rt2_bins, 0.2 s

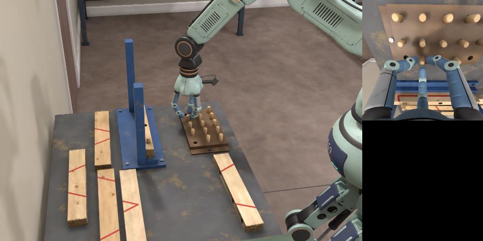R 495 -212 52, 0 0 -100, 34 94 0, 21, tips 0 -18 147, 15 9 147, -17 10 147. Base. Camera 548 1065 876, -2 -83 -56, -100 2 1

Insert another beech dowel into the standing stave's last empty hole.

0 128 128 121 128 128 128 237 128 127 126 126 127 125 129 127 125 128 128 128
